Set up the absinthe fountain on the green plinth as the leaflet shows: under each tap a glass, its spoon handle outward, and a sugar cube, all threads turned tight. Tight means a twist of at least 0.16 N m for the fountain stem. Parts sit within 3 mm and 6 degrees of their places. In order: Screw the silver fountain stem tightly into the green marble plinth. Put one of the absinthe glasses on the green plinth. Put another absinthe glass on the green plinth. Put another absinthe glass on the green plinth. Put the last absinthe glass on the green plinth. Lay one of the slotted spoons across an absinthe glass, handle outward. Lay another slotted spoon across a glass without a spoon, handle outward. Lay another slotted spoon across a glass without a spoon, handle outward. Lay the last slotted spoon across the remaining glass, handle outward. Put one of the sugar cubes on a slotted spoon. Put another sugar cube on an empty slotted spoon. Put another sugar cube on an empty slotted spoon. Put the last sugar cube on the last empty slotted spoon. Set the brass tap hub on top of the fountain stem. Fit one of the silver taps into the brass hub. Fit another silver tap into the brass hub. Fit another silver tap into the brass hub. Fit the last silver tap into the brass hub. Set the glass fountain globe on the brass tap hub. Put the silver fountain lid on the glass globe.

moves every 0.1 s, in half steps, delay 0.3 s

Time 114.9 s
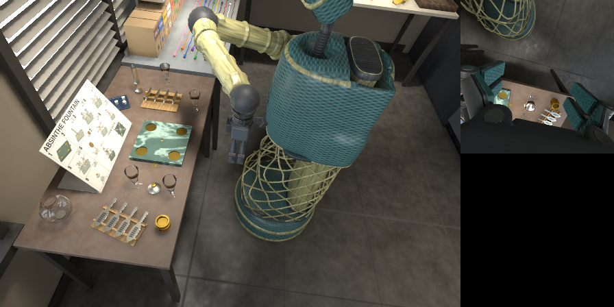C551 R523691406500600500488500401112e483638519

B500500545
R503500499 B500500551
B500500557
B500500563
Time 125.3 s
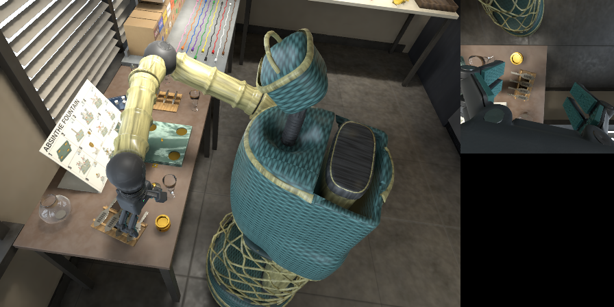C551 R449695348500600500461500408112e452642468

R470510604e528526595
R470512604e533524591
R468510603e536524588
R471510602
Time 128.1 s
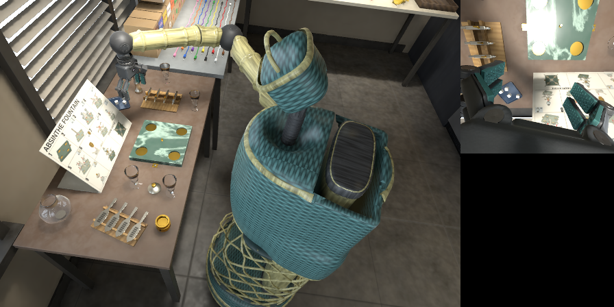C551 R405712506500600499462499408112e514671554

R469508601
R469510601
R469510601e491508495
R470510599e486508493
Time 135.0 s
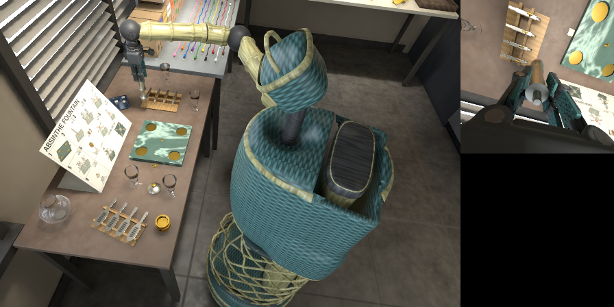C551 R409716529500600501498501400029e525674559

R552504398498474499500
R552502401498474499500
R552500401498474499500
R551502400499474497500
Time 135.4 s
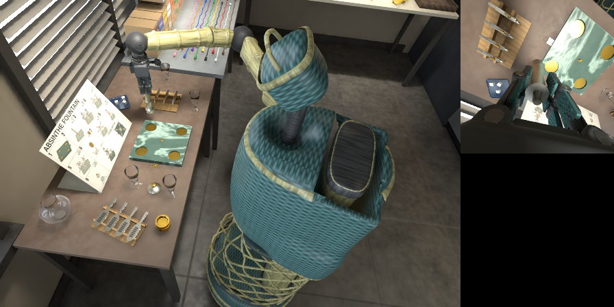C551 R420718507500600501518501402029e527675560

R549504404501476498500e478502491
R542512416500480500500
R533520434498484499500
R520524461498490499500
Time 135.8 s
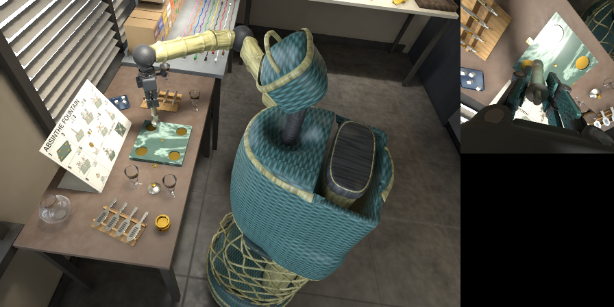C551 R431718487500600501536501407029e525674559

R506524483
R502514496500498500500
R499504497
hold
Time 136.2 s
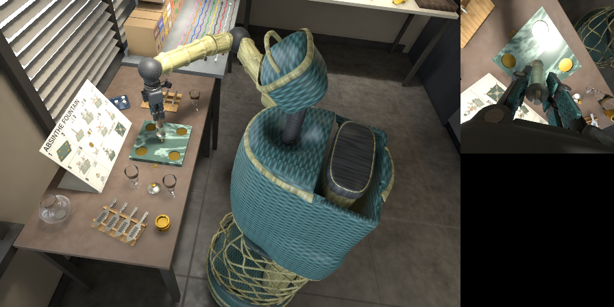C551 R437723475500600501545500411029e523676558

hold
hold
R502498501
hold
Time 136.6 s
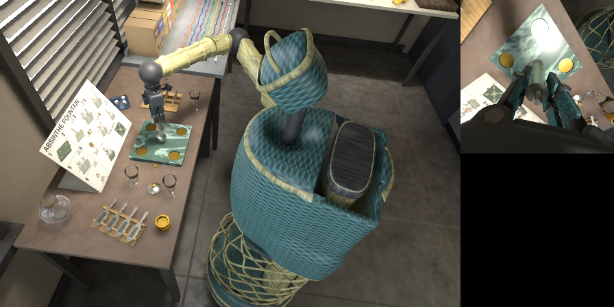C551 R437724475500600501546501411029e522676558

hold
R501496498
hold
hold
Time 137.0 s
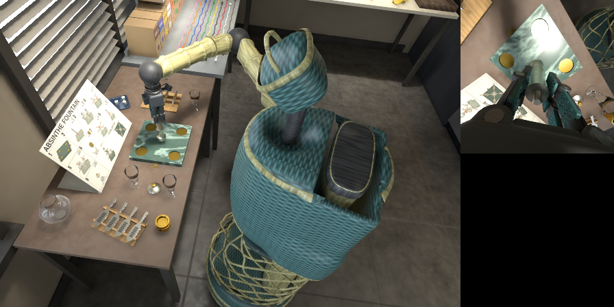C551 R437724475500600501546500411029e522676558

R499500502
R499504506499500502500
R500506504
R502506501
R500508500
R498508499
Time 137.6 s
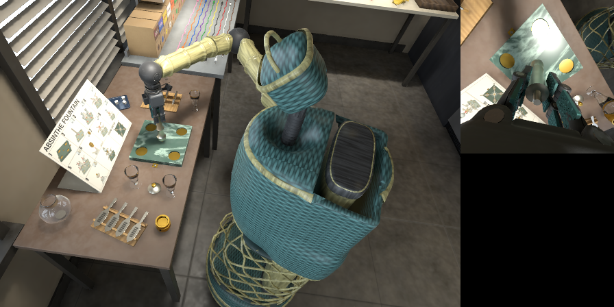C551 R437725476499600500546500411029e524677559

R500506500
R500506500500500500500
R500508500
R501506498
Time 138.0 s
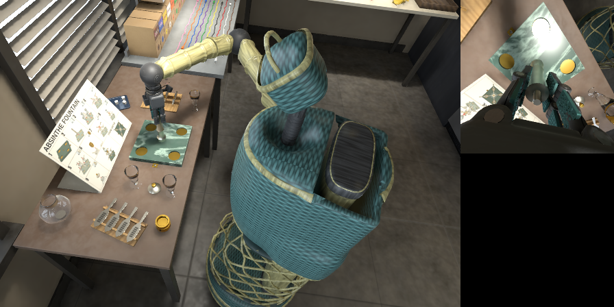C551 R437727476500600500546500411029e524678559

R501502498
R500496500
hold
hold
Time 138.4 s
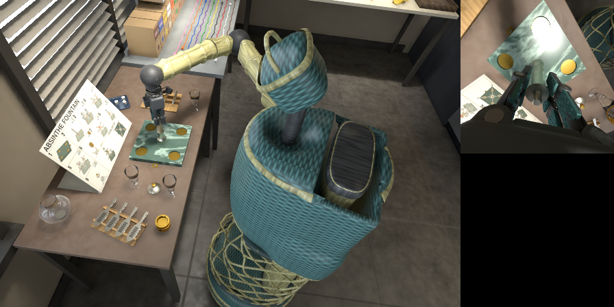C551 R437729475500600500546500411030e523678559

hold
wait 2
R502496501500520500500
R502496501500546500500
R502496501498572499500
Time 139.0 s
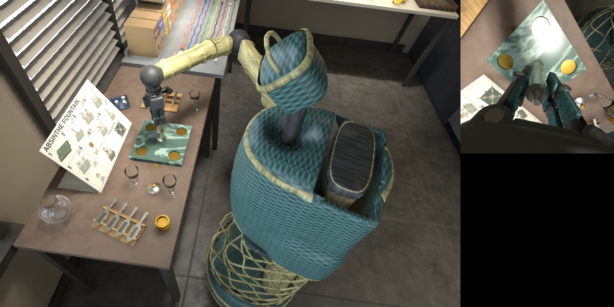C551 R437729475500600500546500411029e523678559

R502496501497590501500e505502503
R501496503499598502500
R501496503500602500500
R501496503498602499500e501494498
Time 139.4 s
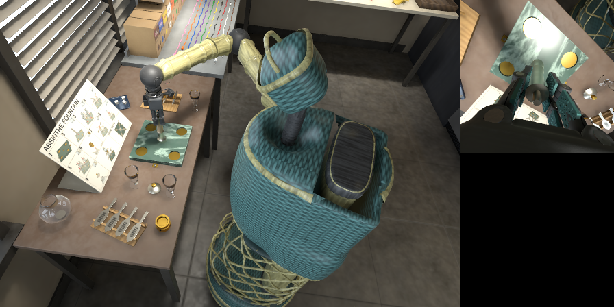C551 R437729475500600500508500400029e524678559

R501496503498596499500
R501496503500574500500
R501496503499550502500
R501496503499538502500e504506502
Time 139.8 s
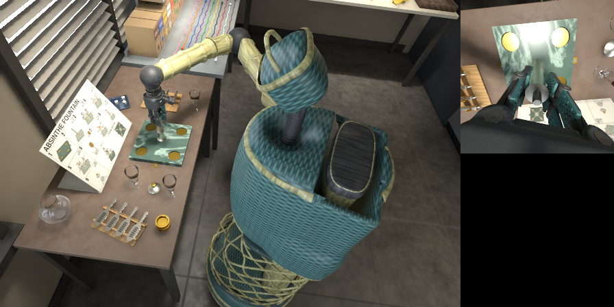C551 R437729475500600500438500421029e523676559

R501496503500534500500
R501496503500534500500
R501496503500540500500
R503496504498562499500
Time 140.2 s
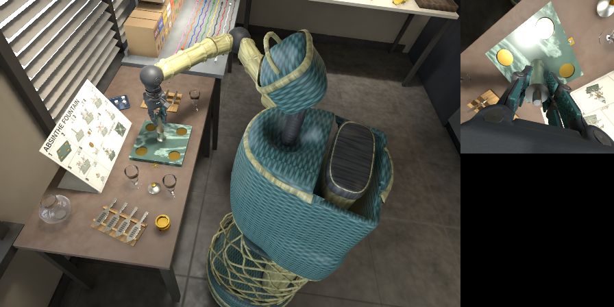C551 R436729475500600500414500449030e523676559

R503496504497586501500e504496500
R503496504500598500500
R503498504500602500500e505494503
R503498504500602500500
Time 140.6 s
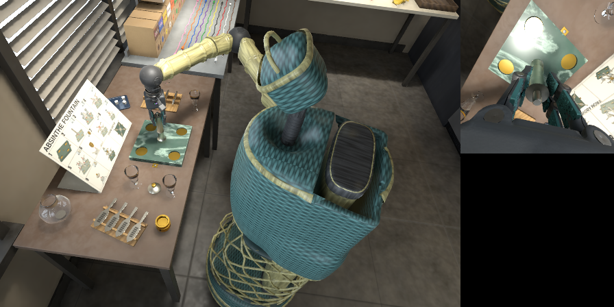C551 R436729475500600500401500486029e523675559

R503498504499602502500e503498499
R504498502499602502500
R504498502499600502500
R504498502500602500500e504494502
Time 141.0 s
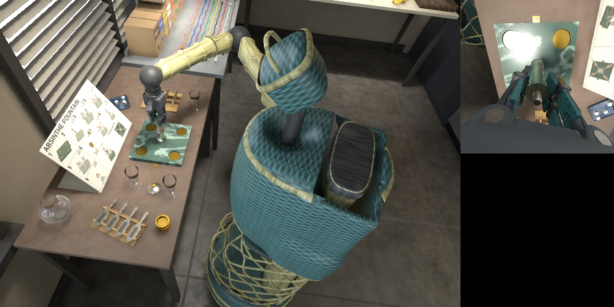C551 R436729475500600500418500557029e523674558

R504498502498602499500
R504498502498602499500e504500502
R504498502500602500500
R504498502499602502500
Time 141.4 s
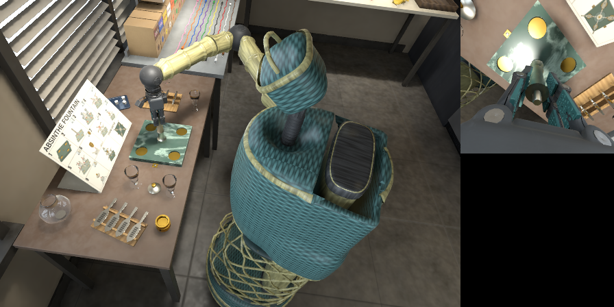C551 R436729475500600501479499598029e523672558

R504498502499602502500e504492500
R504496502500602500500
R502496501500602500500e502496501
R503498499500602500500
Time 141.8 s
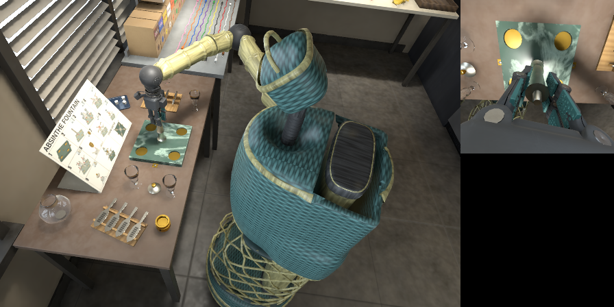C551 R436729475500600501552500586029e524671558

R502498501499602502500
R502498501499602502500e505498503
R502496501499598502500
R502496501499580502500
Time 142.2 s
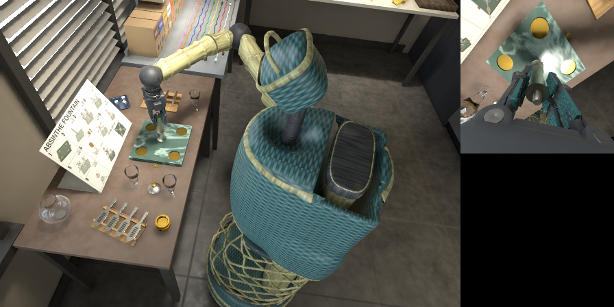C551 R436729476500600501596500527029e524669558

R502496501500558500500
R502496501500532500500
R502496501500512500500
hold
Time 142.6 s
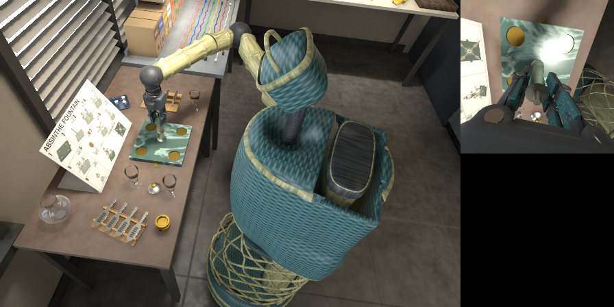C551 R436729475500600501593500464029e524668558

hold
R500498500
hold
hold
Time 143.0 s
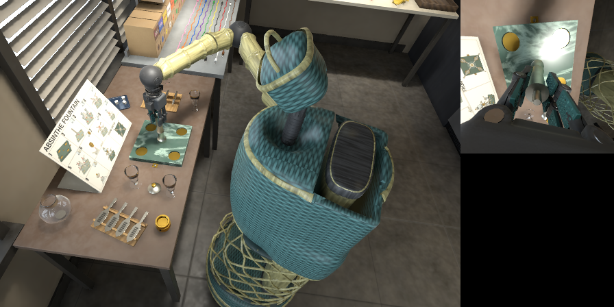C551 R436729475500600501589500455029e524668558

hold
hold
hold
hold
hold
R500500500500500500514
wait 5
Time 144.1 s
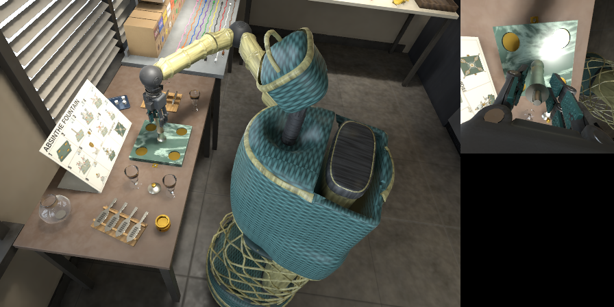C551 R436729476500600501589500455044e524668558

R501498498500478500500
R501498498500452500500
R501498498500426500500e500504500
R500500500500410500500
R500500500500402500500e503512504
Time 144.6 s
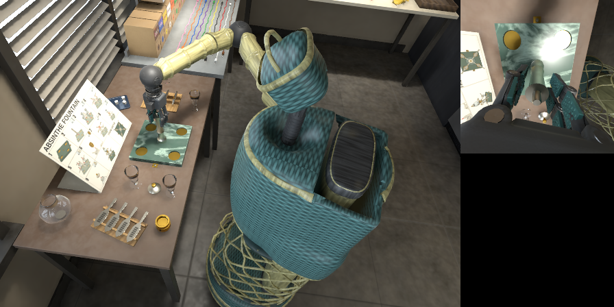C551 R437729476500600500596500471044e524668558

R500500500500400500500
R501500498500400500500
R501500498500400500500e498508499
R501500498502400501500
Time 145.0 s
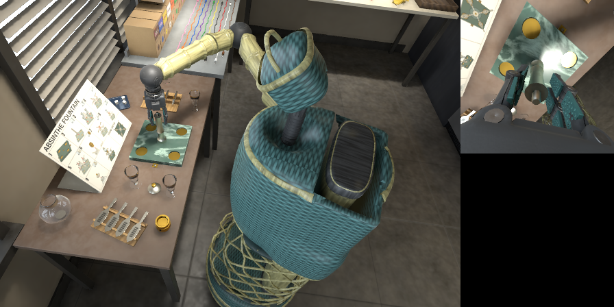C551 R437729476500600500591500541044e524670558

R500500500500400500500e498508499
R500498500500400500500
R500500500500400500500e498508499
R500500500502402501500
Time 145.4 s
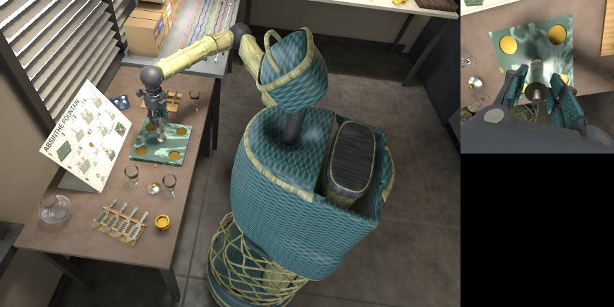C551 R437729476500600500539500592044e524671558

R501500498500402500500e498508499
R501498498501400498500
R500500500501400498500e499508502
R498500499500400500500
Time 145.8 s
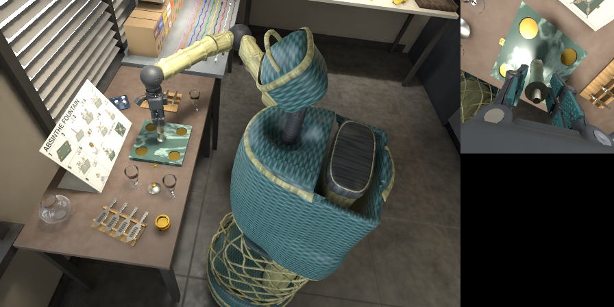C551 R437729476500600500457500590044e524672559

R499500497500400500500e498506499
R501500498502400501500
R500498500500400500500e498510499
R500498500500400500500
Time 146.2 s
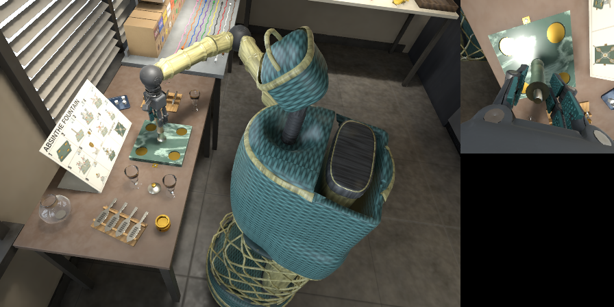C551 R437730475500600500407500536044e524674559

R500500500500402500500
R500502500500402500500e500506500
R498500499500400500500
R501500498503400499500e495506497
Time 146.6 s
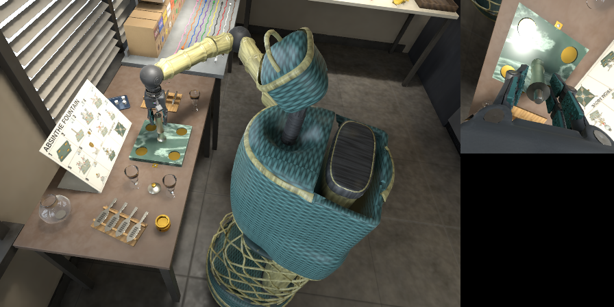C551 R437729476500600500404500472044e524675559

R501498498502400501500
R501500498500400500500
R500498500500400500500e498506499
R500500500501400498500
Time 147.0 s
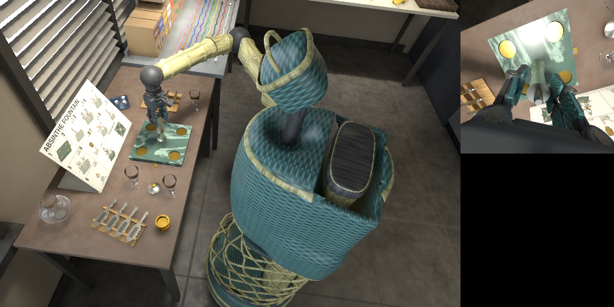C551 R437729476500600501449500414044e524676559

R498500499501400498500e499506502
R499500497500408500500
R501500498500426500500
R501500498500450500500
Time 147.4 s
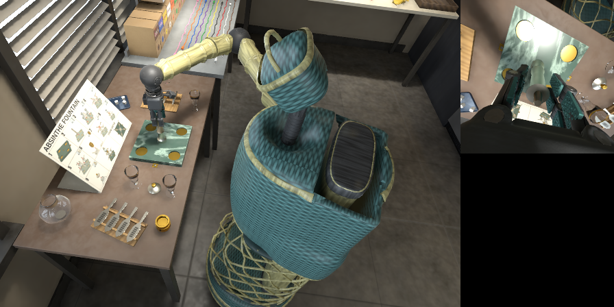C551 R437729476500600500522500402044e523677559

R500498500500478500500
hold
hold
hold
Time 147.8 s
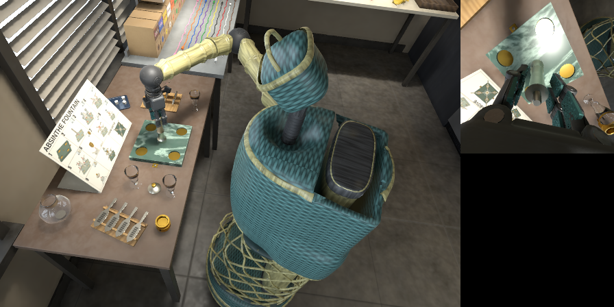C551 R437729476500600500558500418044e523677559

R499500497500500500460
R499500497500500500460e496508498
R501500498500500500460
R500500500
hold
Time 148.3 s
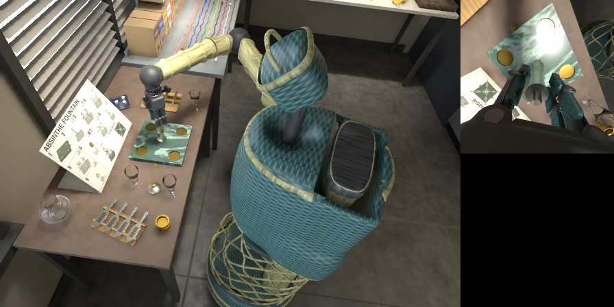C551 R437729476500600500558500418030e523677559

hold
hold
hold
hold
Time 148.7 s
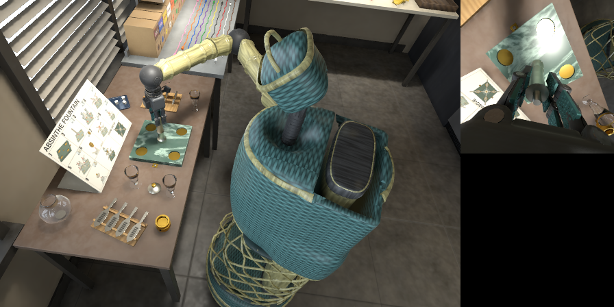C551 R437729476500600500558500418030e523678559

R500500500500522500500
R500500500500546500500
R500500500502572501500e500496500
R500500500502592501500
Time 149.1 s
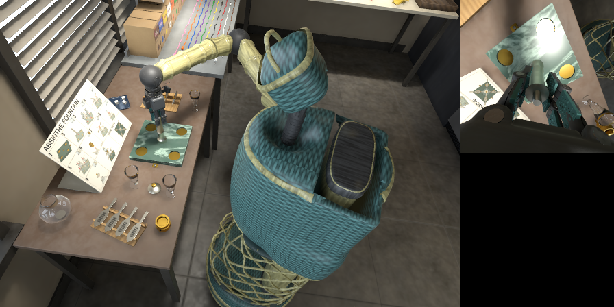C551 R437729476500600500552500415030e523677559

R500500500499602502500e504498502
R500500500499602502500
R500500500500602500500e500498500
R500500500500598500500
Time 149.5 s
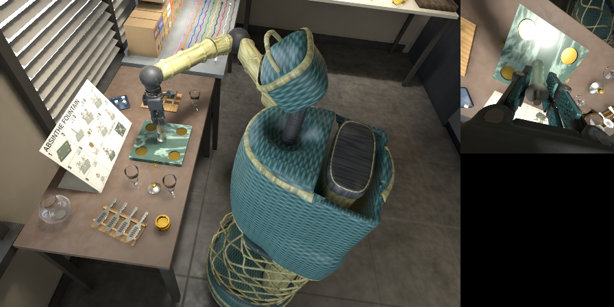C551 R437729475500600501491501400030e523676559

R499500502500574500500
R501500503500548500500
R501500503500538500500e502504501
R501500503500534500500
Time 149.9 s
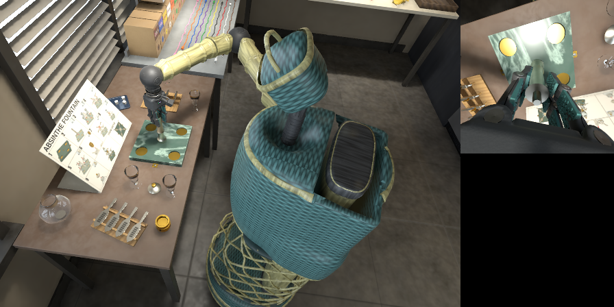C551 R437729475500600500431500428030e523675558

R501500503500534500500
R501500503500538500500
R501500503500562500500
R501500503500588500500e504496502
